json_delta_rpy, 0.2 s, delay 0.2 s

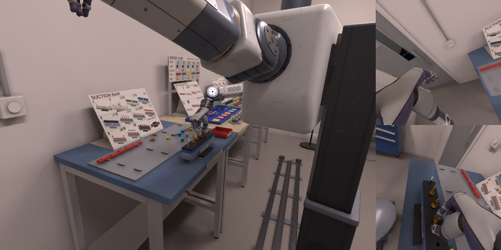R 443 -149 929, -24 4 -97, 32 95 -4, 5, tips 15 31 125, 16 57 126, 7 45 62, -10 42 56, -22 42 51. L 353 353 1378, 0 0 -100, -88 -48 0, 96, tips 15 12 123, 21 -106 124, 4 -106 125, -13 -107 122, -28 -104 102. Base. Camera -115 624 1257, 62 -74 -28, -77 -64 1

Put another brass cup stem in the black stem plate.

{"right": {"grip": 0.18, "thumb": {"thumb_x": -0.1, "thumb_y": -7.1, "thumb_z": 0.3}, "index": {"index_x": -1.1, "index_y": 10.1, "index_z": -0.7}, "middle": {"middle_x": 0.0, "middle_y": 0.9, "middle_z": 1.6}, "ring": {"ring_x": 0.1, "ring_y": -0.4, "ring_z": 1.3}, "little": {"little_x": -0.3, "little_y": -1.0, "little_z": 1.1}}}
